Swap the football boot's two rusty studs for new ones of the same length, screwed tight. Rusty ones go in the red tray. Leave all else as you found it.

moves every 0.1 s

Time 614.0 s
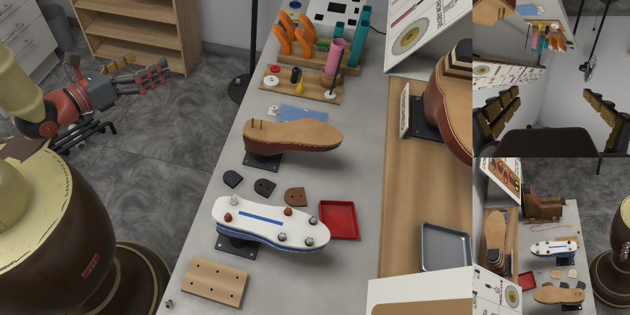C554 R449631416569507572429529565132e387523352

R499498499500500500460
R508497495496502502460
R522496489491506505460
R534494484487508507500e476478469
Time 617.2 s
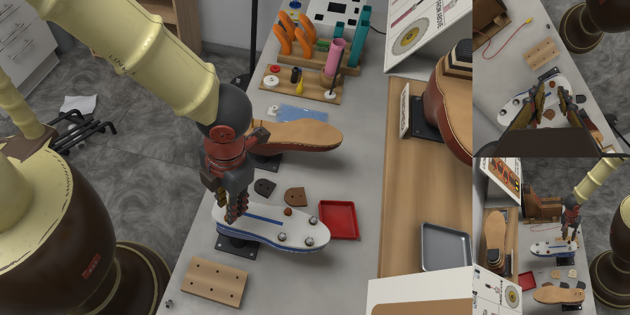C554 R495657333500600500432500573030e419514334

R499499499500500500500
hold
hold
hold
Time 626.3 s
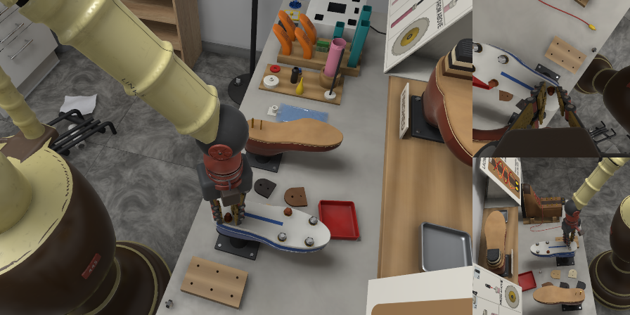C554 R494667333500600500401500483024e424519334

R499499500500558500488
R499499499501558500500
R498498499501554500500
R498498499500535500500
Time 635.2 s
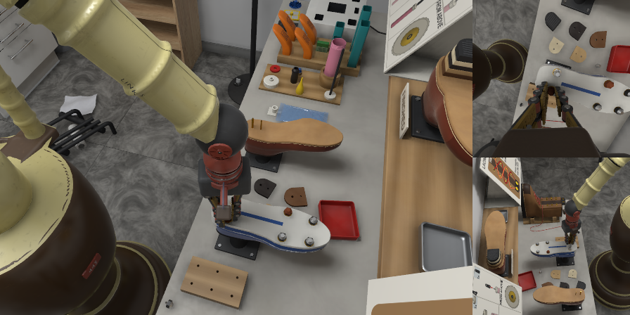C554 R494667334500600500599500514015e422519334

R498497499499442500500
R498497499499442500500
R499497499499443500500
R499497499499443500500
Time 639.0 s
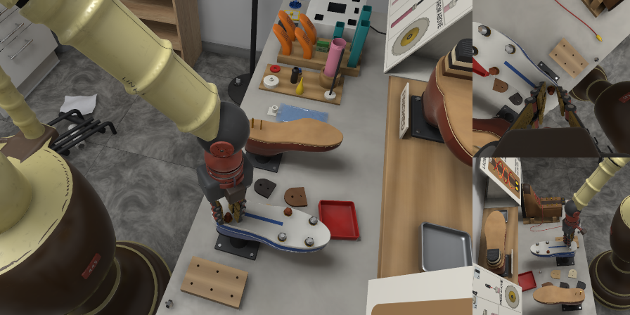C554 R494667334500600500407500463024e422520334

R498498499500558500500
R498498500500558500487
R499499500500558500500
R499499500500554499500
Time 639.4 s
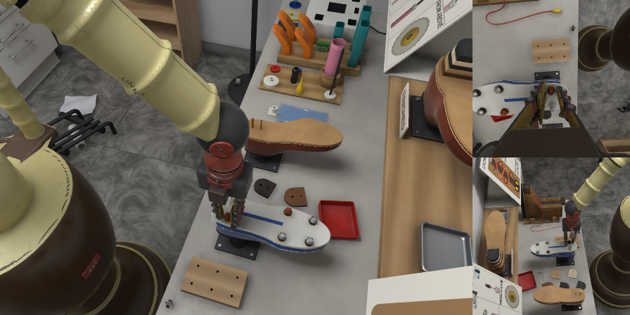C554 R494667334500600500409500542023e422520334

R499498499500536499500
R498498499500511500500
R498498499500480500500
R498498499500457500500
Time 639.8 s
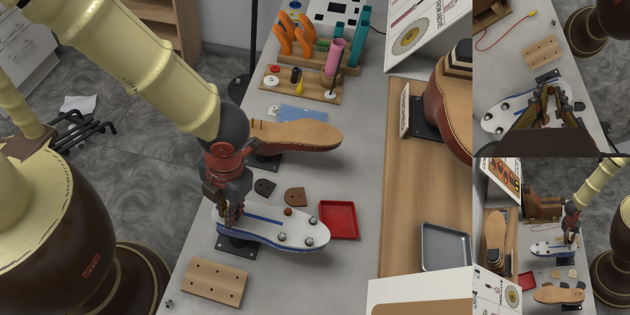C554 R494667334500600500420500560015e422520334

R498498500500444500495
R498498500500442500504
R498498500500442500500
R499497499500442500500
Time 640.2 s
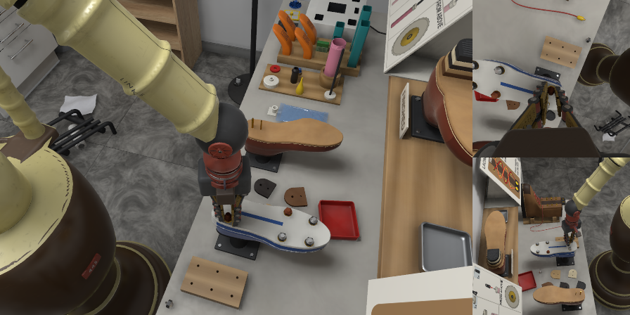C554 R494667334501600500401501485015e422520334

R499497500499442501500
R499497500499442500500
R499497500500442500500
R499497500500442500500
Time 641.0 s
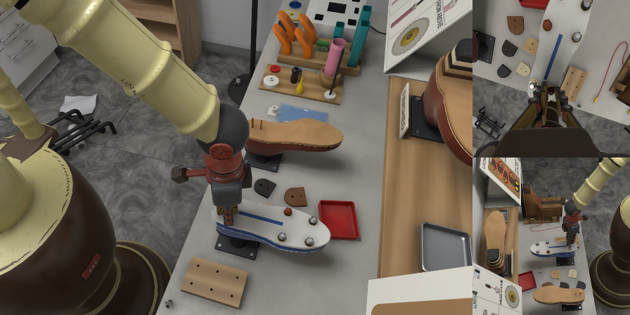C554 R494667333500600500519500402015e422520334

R499497500499442500500
R498497500500442500500
R498497500500442500500
R498497500500442500500
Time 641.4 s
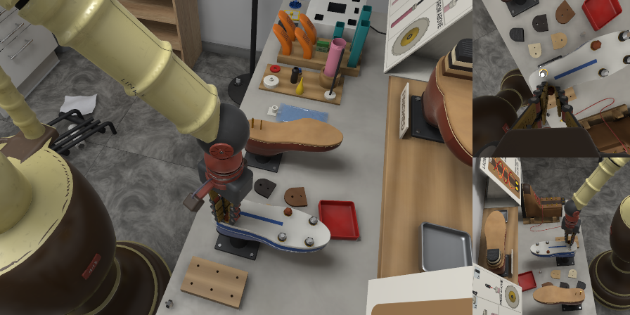C554 R494667333500600500584500446015e422520334

R498497500500442500500
R498497500500442500500
R498497500500442500500
R498497500500442500500
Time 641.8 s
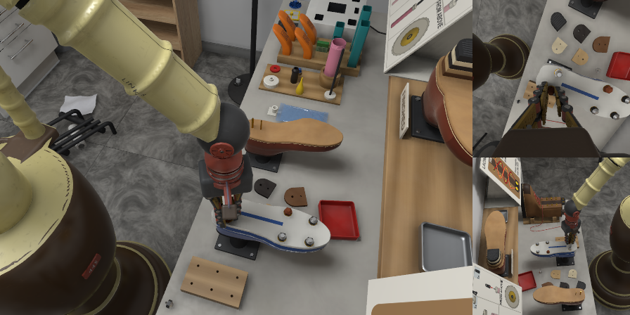C554 R494667333500600500597500524015e422520334

R498497500500442500500
R498497500500442500500
R498497500500442500500
R498497500500446500514
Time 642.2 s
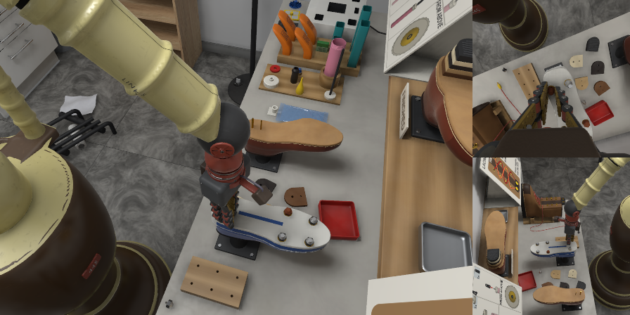C554 R494667333500600500550500587015e422520334

R498497500500464500509
hold
hold
hold
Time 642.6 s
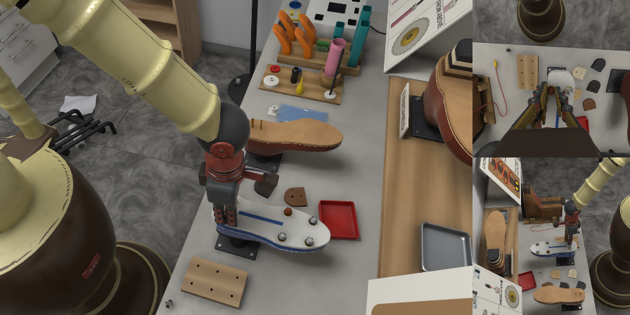C554 R494666334500600500520500598017e422520334

hold
hold
hold
hold
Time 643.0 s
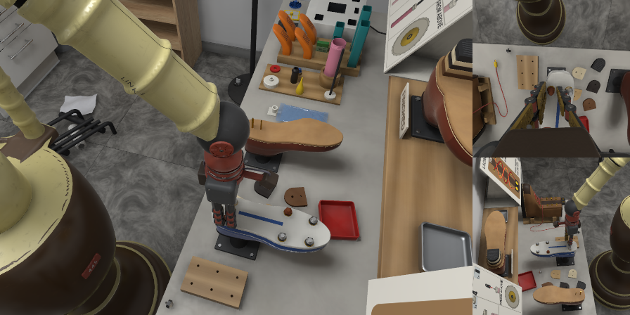C554 R494666334500600500521500598024e422520334

R498498499500523499500
R498498499500545499500
R498498500500558500500
R499499500501559500500
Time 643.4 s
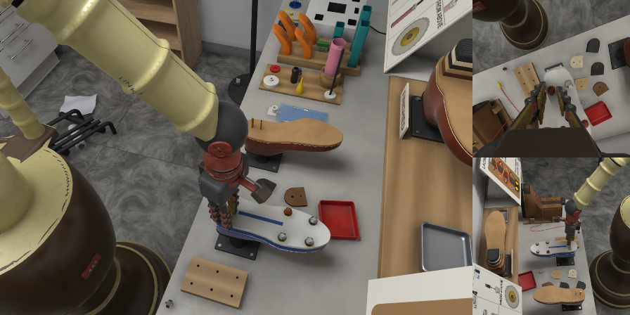C554 R494666334500600500565500576024e422520334

R499499500501559500500
R499499499500559500500
R499498499500558500500
R499498499500558499500
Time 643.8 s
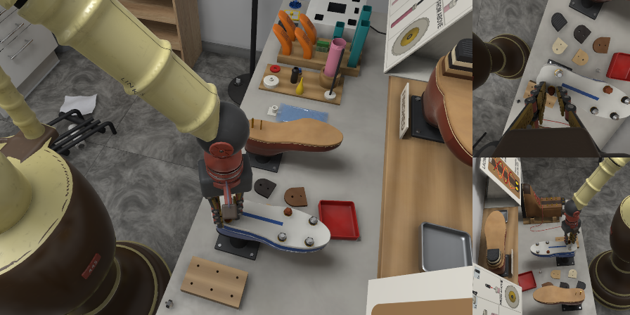C554 R494666334500600500600500504024e422520334

R499498499500559499500
R498498499501559500500
R499499500501559500500
R499499499501559500500
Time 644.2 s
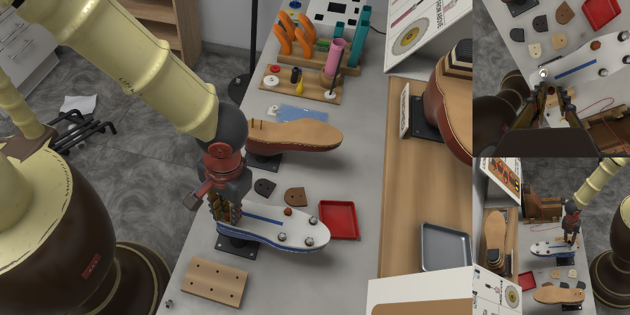C554 R494666333500600500571500430024e422520334

R499499500500559500500
R498498499500559500500
R499498500500559500500
R499498499501558500500
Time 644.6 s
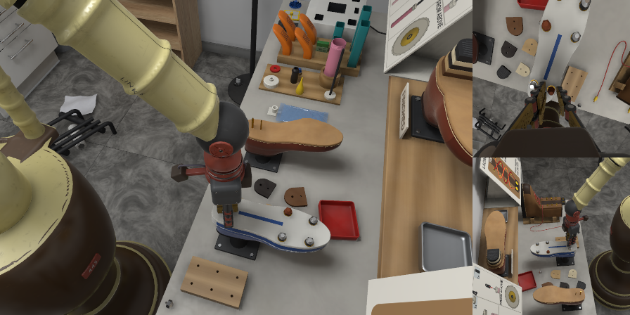C554 R494666333500600500497500400024e422520334

R499498499501558500500
R499498499501559500500
R499499500500559499500
R499499500500559499500
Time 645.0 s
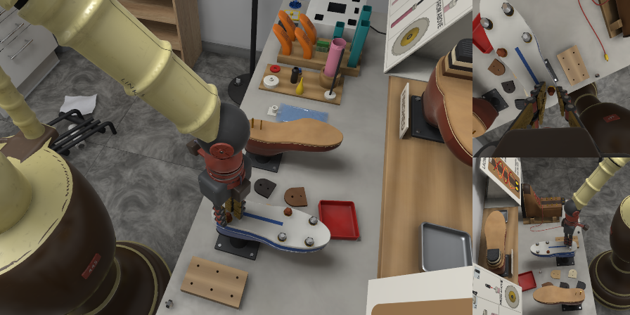C554 R494666333500600500425500434024e422520334

R498498500500559500500
R498498499501559500500
R499499499501558500500
R499499499501559500500
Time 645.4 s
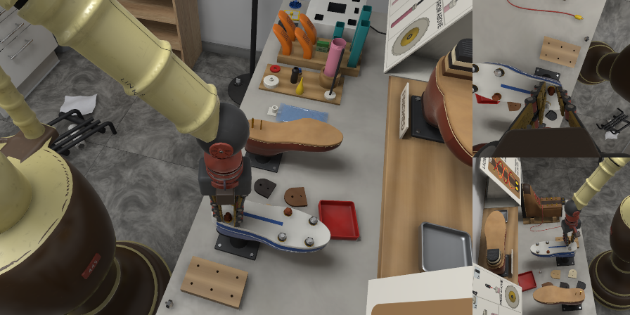C554 R494667333500600500400500509024e422520334

R499498500500559500500
R499498500500555499500
R499498500500536499500
hold
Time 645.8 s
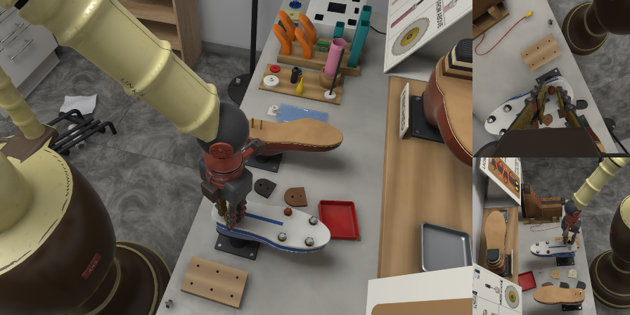C554 R494667333500600500430500572024e422520334

hold
R498499499500500500476
hold
hold
R499498500
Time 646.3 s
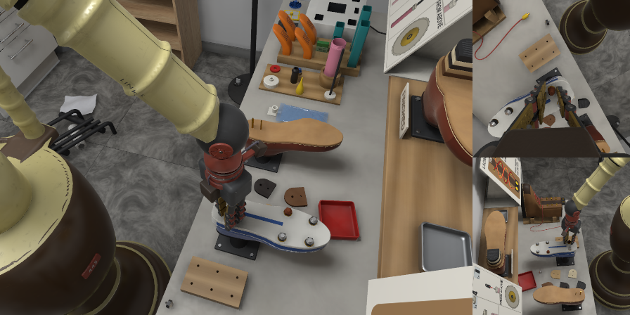C554 R494667333500600500432500574023e422520334

hold
hold
hold
hold
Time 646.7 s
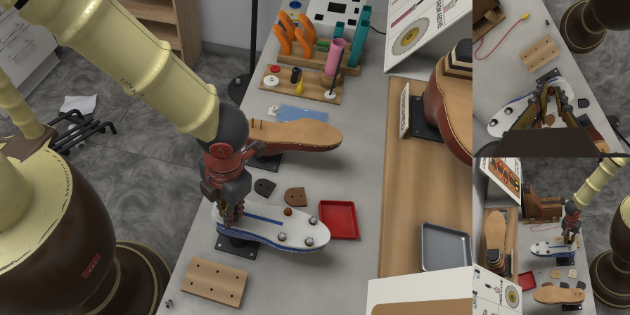C554 R494667333500600500432500573015e422520334

hold
hold
R499498499500496500500
R499498499500477500500
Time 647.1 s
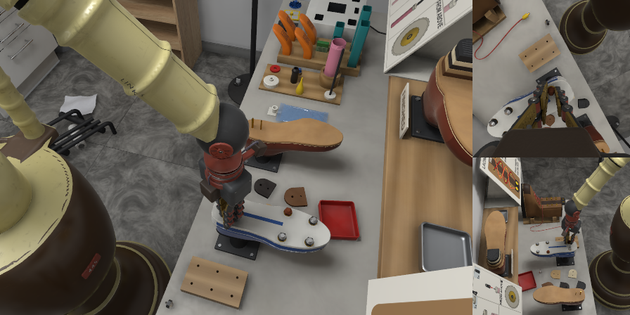C554 R494667333500600500431500572015e422520334

R499498499500456500500
R499498499500444500500
R499498499500442500500
R499498499499441500500
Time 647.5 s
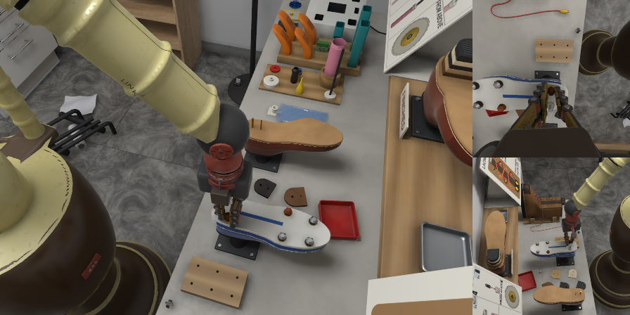C554 R494667333500600500401500512015e422520334

R499498499499441500500
R499498499499441500500
R499498499500441500500
R499498499500441500500
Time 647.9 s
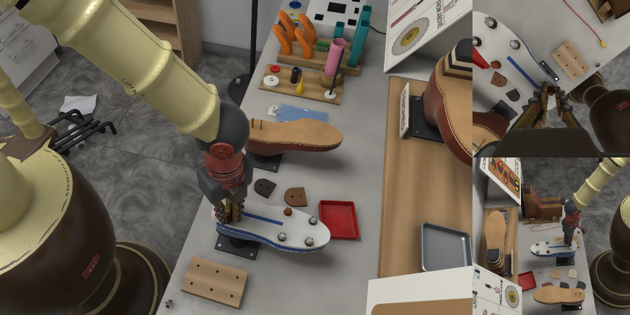C554 R494667333500600500424500436015e422520334

R499497499500441500500
R499497499499441499500
R499497499499441499500
R499497499499441500500
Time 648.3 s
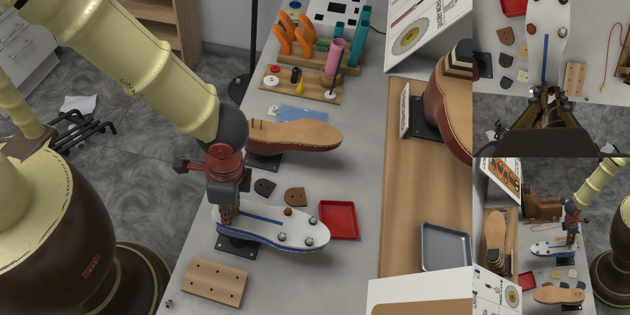C554 R494667333500600500495500400015e422520334

R499497499499441500500
R499497499499441499500
R499497499500442499500
R499497499499442500500
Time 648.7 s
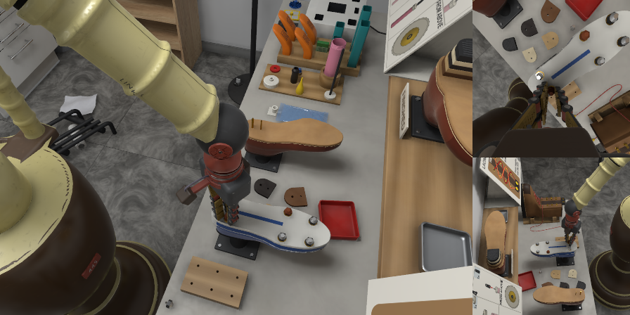C554 R494667333500600500569500428015e422520334

R499497499499441500500
R499497499499441499500
R499497499500441499500
R499497499499441500500
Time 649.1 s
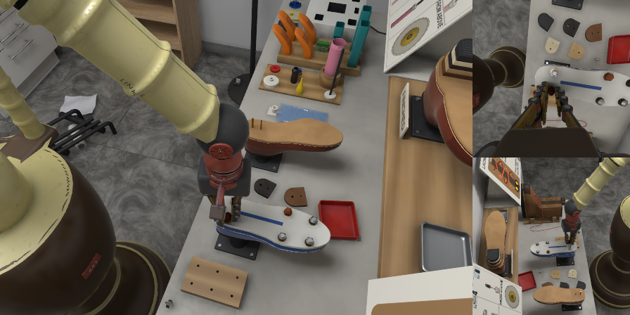C554 R494667333500600500600500501015e422520334

R499497499499441500500
R499497499499441499500
R499498499500441499500
R499498499500441500500
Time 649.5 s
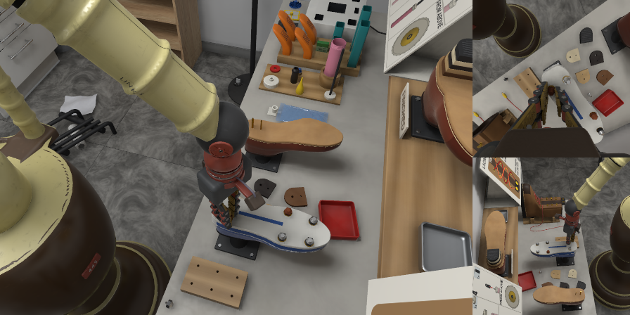C554 R494666333500600500567500574015e422520334

R499499499500445500500
R499497500500464500500
R499496500
hold
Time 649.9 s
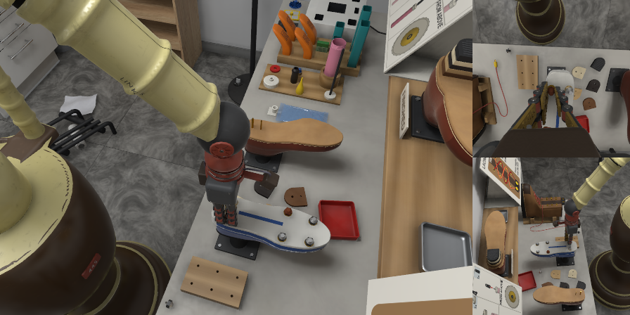C554 R495666333500600500521500598015e422520334

R498498499500500500500
hold
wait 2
R504486501498500498500
R512475504496500495500
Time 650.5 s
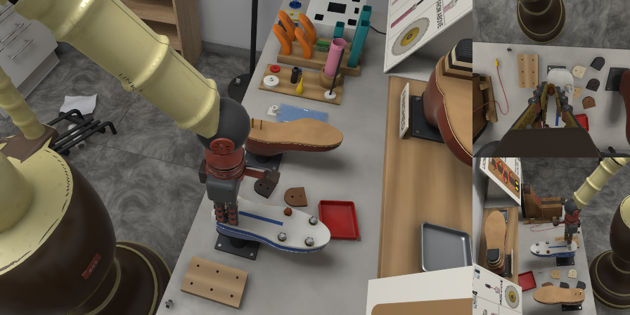C554 R496663334502600499521501598015e421519334

R529470509493500491500
R543476513490500487500
R554481514489501484500
R557485515489502483500
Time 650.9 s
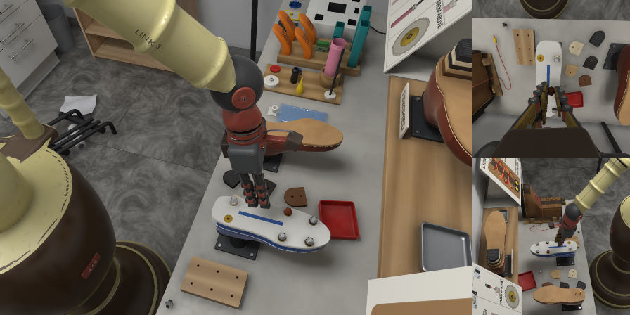C554 R514654338519597485523510597015e420518339

R556493514491503483500
R554503514493503483500
R548519512494503485500
R543532511495503487500
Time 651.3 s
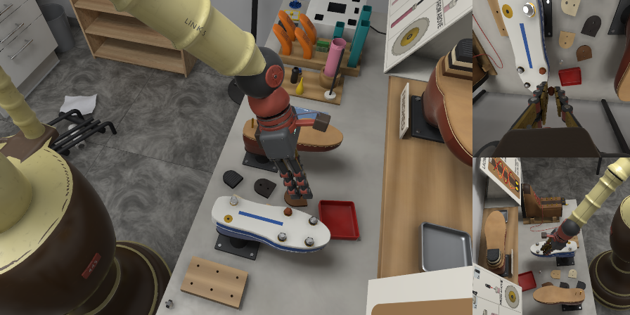C554 R535658344536590474530515594015e429526346

R539542510496503488500
R537544509497502488500
R535544508499502487500
R534544508500502487500
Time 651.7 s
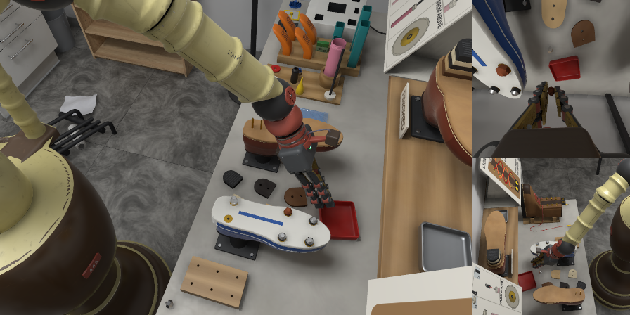C554 R551676348548582469536514592015e442543351

R534544508501502487500
R531542507502501488500
R522537505503500490500
R511528502503500493500
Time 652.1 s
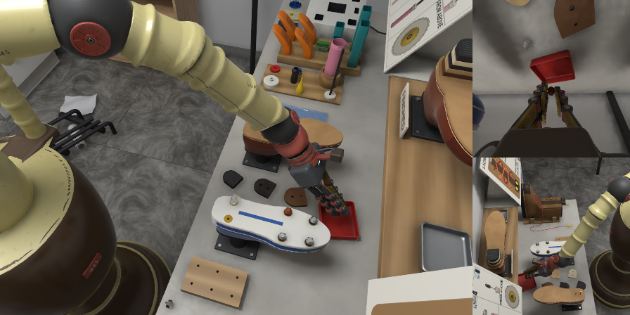C554 R563692351559575470539506592015e449563354

R503515500
R499504499
R498499498500500499500
hold
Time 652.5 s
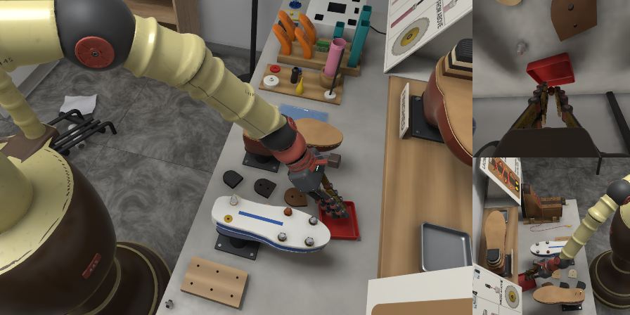C554 R563695350560574471539505592015e449567353

R499499499
hold
hold
hold
hold
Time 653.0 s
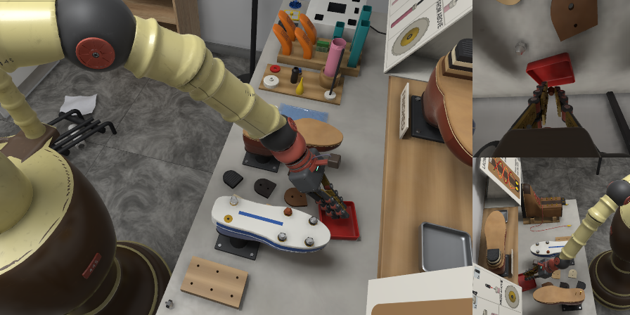C554 R563695350560574471539505592015e449568353

R505510496
R510521493
R509526493
R505519497500500499515
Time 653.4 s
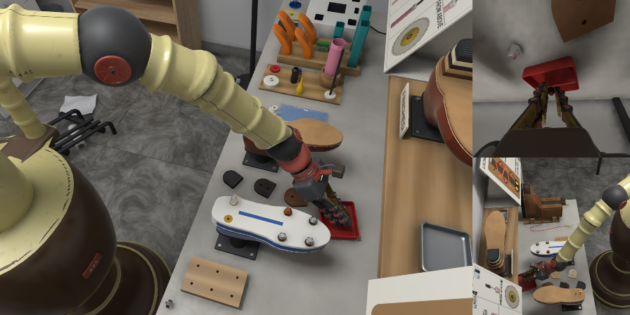C554 R567703348560574471539505592015e453574353

R499509499500500499511
hold
hold
hold
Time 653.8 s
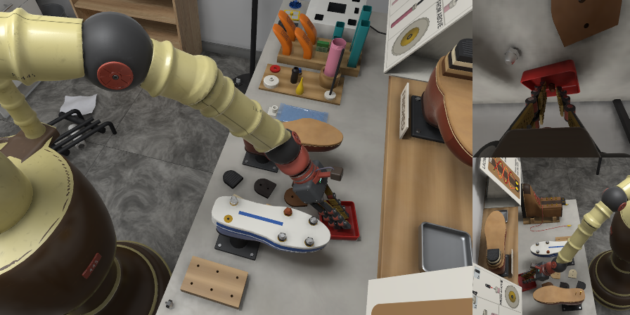C554 R567705348561574470539505592026e454577353

hold
hold
hold
hold
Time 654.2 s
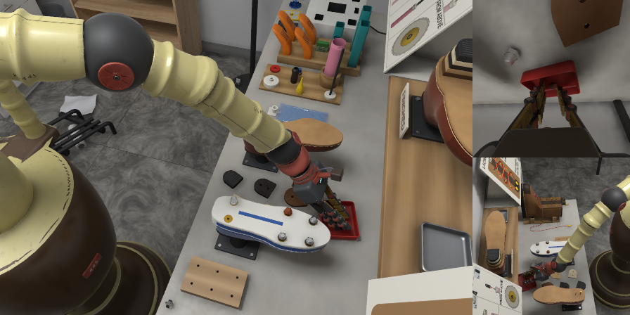C554 R567705348561574470539505592026e454577353

hold
hold
hold
hold
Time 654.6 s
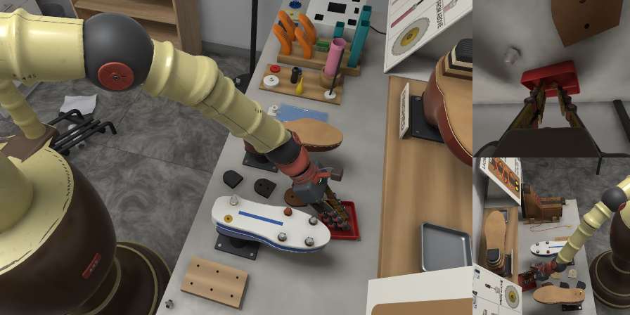C554 R567705348560574470539505592026e454577353

R498480500
R496464500501501501504
R492461499508508504500
R485475498514517509500
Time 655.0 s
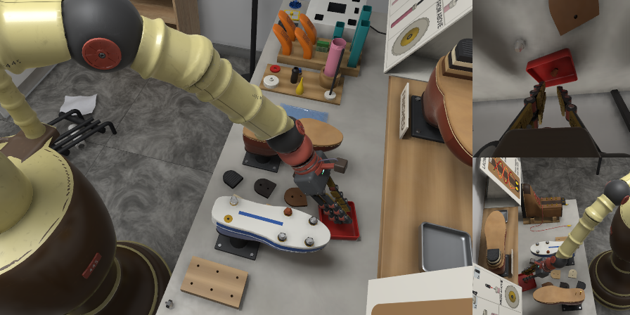C554 R565694348556578471545500589027e452567352

R482487497518522511500
R481494498517524512500
R479498497516525513500
R478499499514526514500
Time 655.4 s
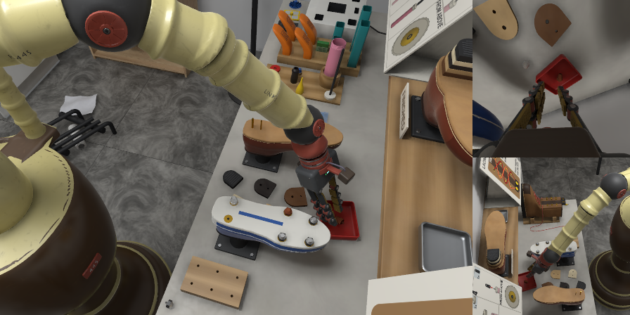C554 R557693348533591476573492568030e457557351

R478500499513527514500
R478501499511527514500
R479501498509527514500
R480503498507527514500
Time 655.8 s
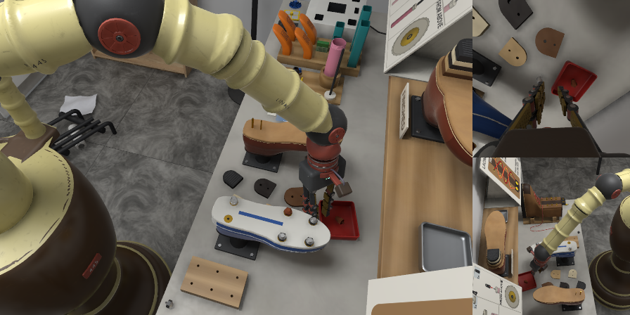C554 R549694347507598481593500536030e462558348

R483506498506528515500
R487509498504526514500
R492507499502517510500
hold
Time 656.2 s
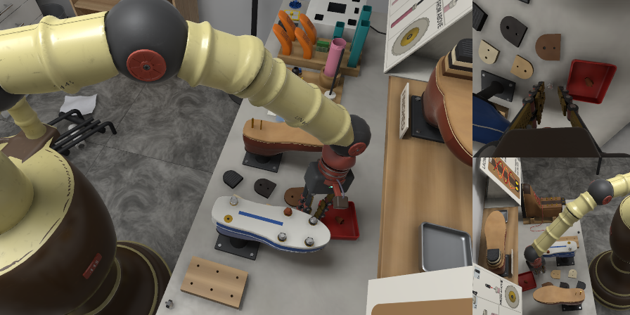C554 R545698347487598487599515508030e468566346

hold
hold
hold
hold
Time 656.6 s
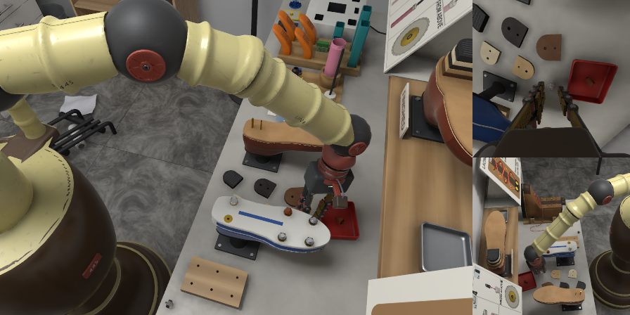C554 R545697347487598487599515508030e468567346

hold
hold
R497506496500501499500
R495514492
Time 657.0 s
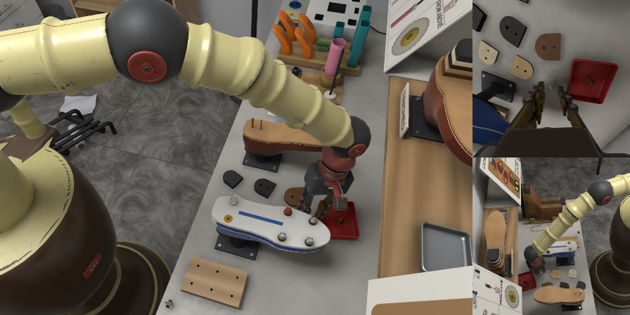C554 R545699346487598487599514508030e468567346

R495518492
R497514495
R497510498
R497507499
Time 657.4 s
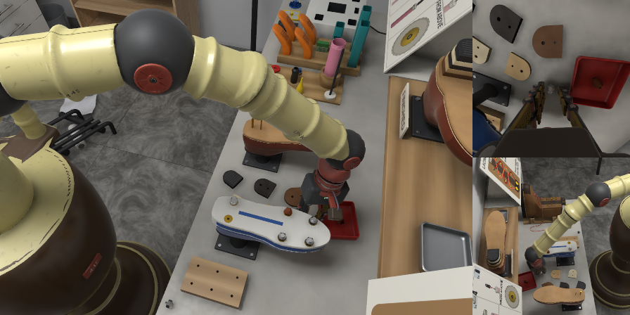C554 R544706344487598487599514507030e470570345

R497503499
hold
hold
R499498500500500499470
hold
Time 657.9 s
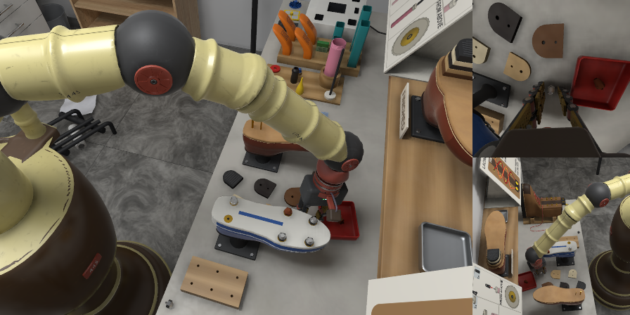C554 R543706344487598487599514507030e470571345

hold
hold
hold
hold
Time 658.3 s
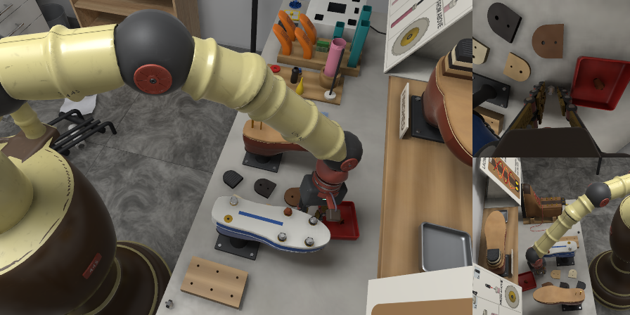C554 R543706344488598487599513507023e470571345

hold
hold
hold
hold
